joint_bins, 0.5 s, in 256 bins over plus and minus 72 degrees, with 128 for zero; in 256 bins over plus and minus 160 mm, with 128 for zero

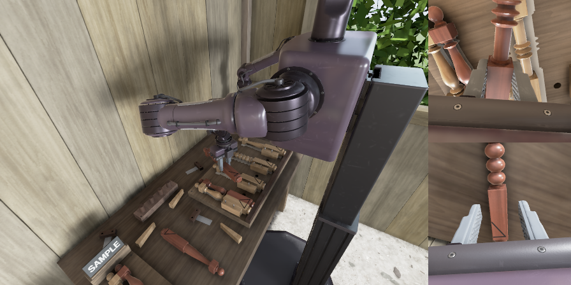R joints 80 56 -112 61 -60 9 74, 507 -480 886, 0 1 -100, -42 91 1, 47. L joints 80 16 -109 106 -71 -15 -22, 345 20 914, 0 0 -100, -36 -93 0, 29. Torso joints 846. Base. Camera -32 596 1546, 48 -65 -59, -83 -56 -6

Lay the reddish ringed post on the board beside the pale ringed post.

123 124 128 120 133 131 129 109 119 97 122 119 129 122 184 0 129 128 128 128
